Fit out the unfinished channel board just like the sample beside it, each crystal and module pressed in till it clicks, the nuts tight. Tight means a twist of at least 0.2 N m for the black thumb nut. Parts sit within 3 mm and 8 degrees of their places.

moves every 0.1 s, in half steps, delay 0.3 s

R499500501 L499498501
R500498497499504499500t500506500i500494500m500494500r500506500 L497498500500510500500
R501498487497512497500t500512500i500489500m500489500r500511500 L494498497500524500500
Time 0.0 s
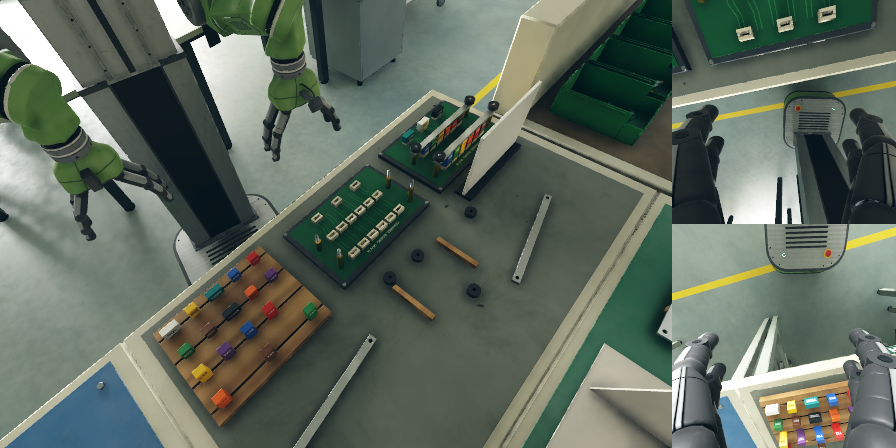C556 R391627353500600500584500554126t518426647i518574647m482574647r482426647e337580405 L472627396500600500416500446126t518574647i518426647m482426647r482574647e424580454

R504496471493524496500i500489500m500489500r500511500 L490496493500548500500
R511496456487538493500t500509499i500489499m500489499r500511499 L485494489500574500500
R515494446483548495500t500506500i500489500m500489500r500511500 L482492487500594500500
R514494440481552494500t500505500i500489500m500489500r500511500e512510487 L481492485500602500500e504518493
R514494440480552495500t500506500i500488500m500488500r500512500e507498493 L481492482500604500500e504514493
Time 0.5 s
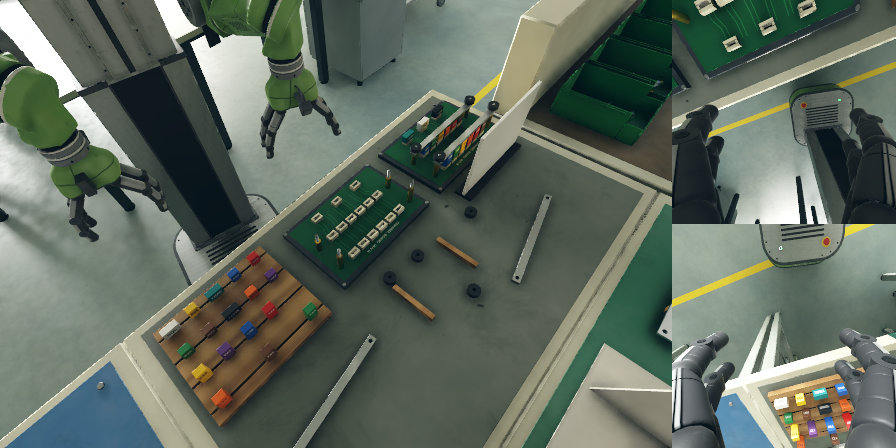C556 R392627349501600498588500547111t518437647i518564647m482564647r482436647e338581404 L471626395500600500408500462126t518574647i518426647m482426647r482574647e424580454

R516494441480552498500t500507500i500489500m500489500r500511500 L481492485500604500500e504504493
R517492440480552501500t500508500i500489500m500489500r500511500e519500482 L481492485500604500500e503494494
R517492440480552501500t500508500i500488500m500488500r500512500 L481494485501604501500e501492496
R517492440482552502500t500508500i500488500m500488500r500512500 L479490484500606503500e503490494
R517494440482552505500t500509500i500488500m500488500r500512500 L481492485499606501500e501492496
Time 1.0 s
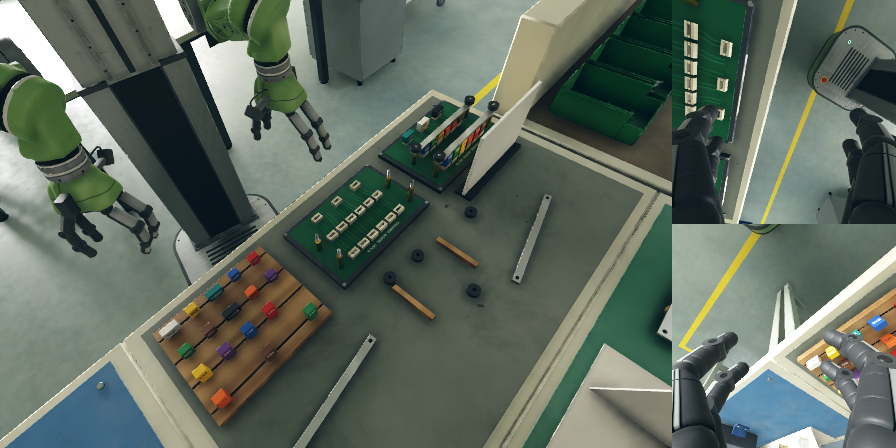C556 R396625333500598481600500503085t518446647i518547647m482547647r482453647e343583399 L467624391501600500413501549126t518574647i518426647m482426647r482574647e425583452

R517494440480552507500t500509500i500488500m500488500r500512500 L481492485500604500500e501494496
R517494440482552508500t500510500i500488500m500488500r500512500 L481492485500604500500e501492493
R517494440483550509500t500512500i500494500m500494500r500506500e535490470 L478492485500604500500e502494491
R517494440484550512500t500512500i500494500m500494500r500506500 L481492485500604500500e502496491
R517494443486548512500t500512500i500496500m500496500r500504500 L482492487500598500500
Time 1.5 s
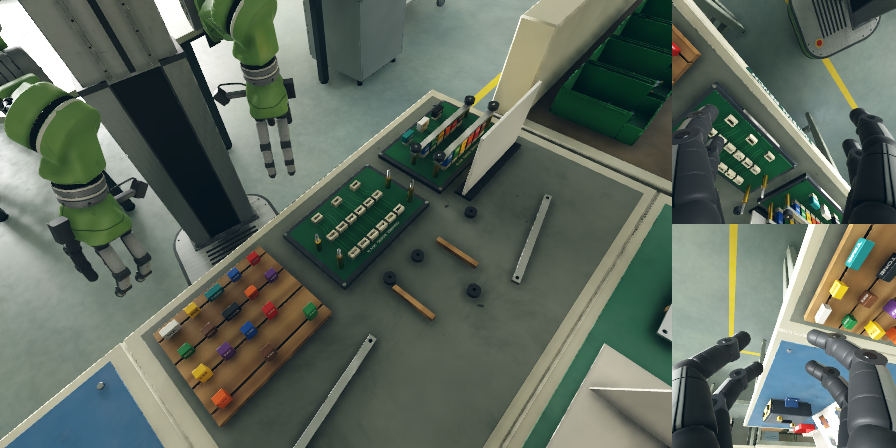C556 R401624315482593468588500452053t518460647i518529647m482529647r482471647e355582388 L461622386500600500499500600126t518574647i518426647m482426647r482574647e425581451

R518492448489544512500t500504499i500492498m500492498r500508498 L484492488500588500500e502496491
R511496461492532509500t500515494i500475490m500475490r500525490 L487494491500566500500
R506496476495520506500t500504500i500500499m500500499r500500499 L490496496500542500500
R501498490496510502500t500511497i500488496m500488496r500512496 L493498499500522500500
R499496499497504500500t500496503i500513505m500513505r500487505
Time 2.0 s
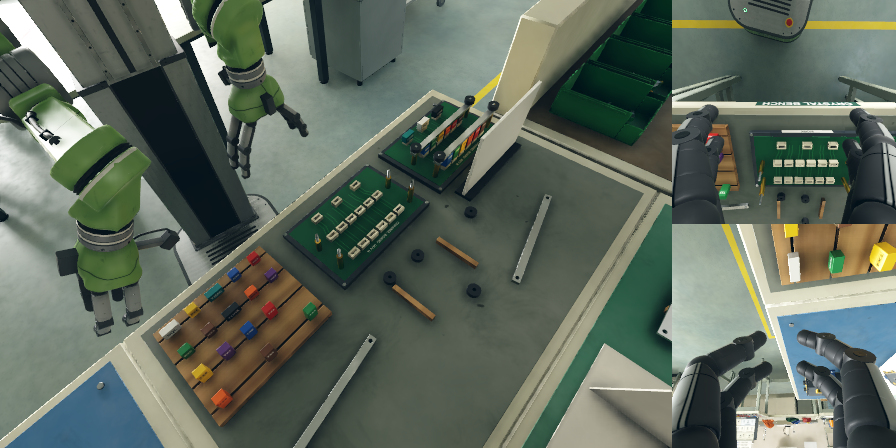C556 R405623300459586470560501420028t518475646i518519646m482519646r482481646e372575372 L457621382500600500576500566126t518574647i518426647m482426647r482574647e425580449

R497498503 L497498503500502500500
hold
hold
hold
B500501500
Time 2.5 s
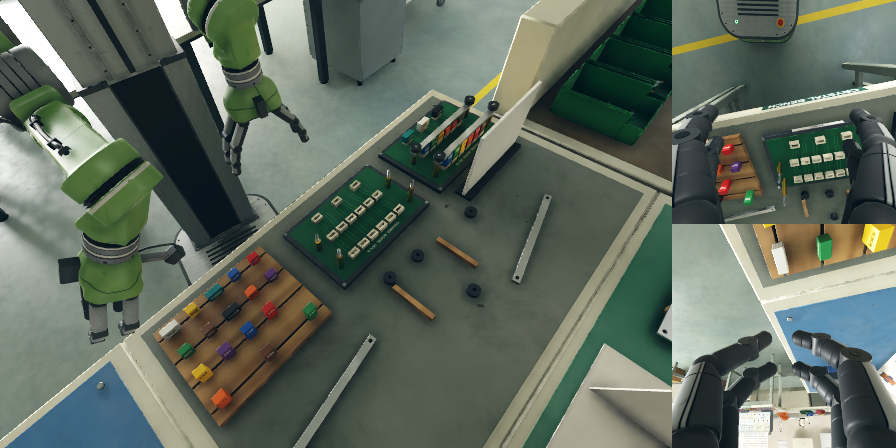C556 R405622298455585471554500416022t518480646i518518646m482518646r482482646e377572368 L456620381500600500584500554126t518574647i518426647m482426647r482574647e425580449

B502506503
B504515507
B507525511
B509535515
B511544520
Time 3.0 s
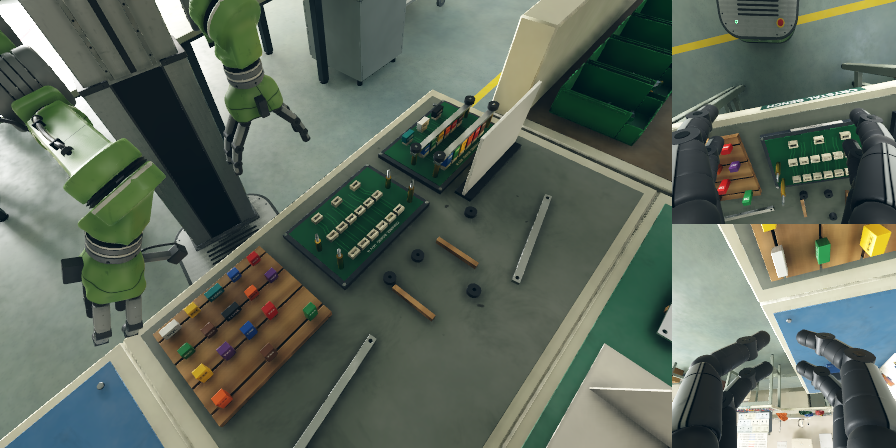C556 R406622298455585471554500416026t518479646i518521647m482521647r482479647e378572368 L457620382501600500584499554126t518574647i518426647m482426647r482574647e426580449

B513552523
B514557525
B515561527
B515562528
B515562528
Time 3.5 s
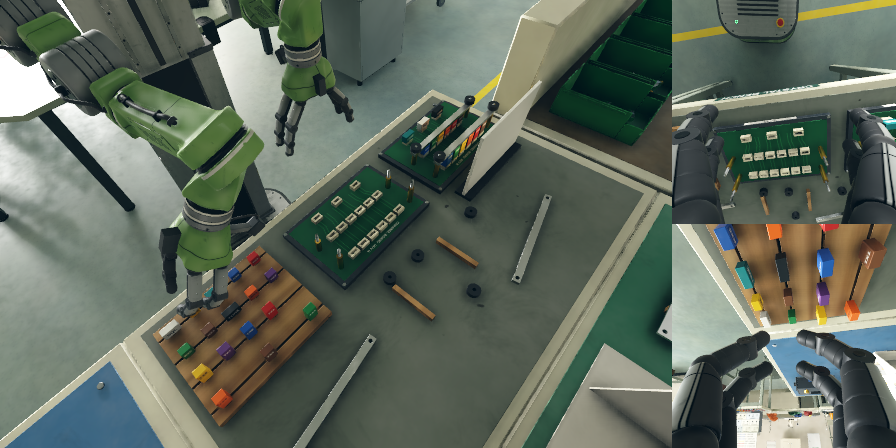C556 R434623307457585469559500419026t518479646i518521647m482521647r482479647e401572375 L479620394500600500581500559126t518574647i518426647m482426647r482574647e445580459

B514560527
B514557525
B513552523
L494498499500500500500 B511545520
B509536517
